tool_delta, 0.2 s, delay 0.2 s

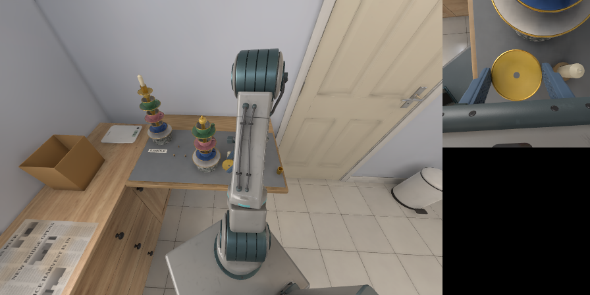R 41 656 484, -49 87 2, 4 0 100, 70. Base. Head -31 48. Camera 1554, 0 74 67, 100 0 0

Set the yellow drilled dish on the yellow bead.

R551501412505500491490 E501500
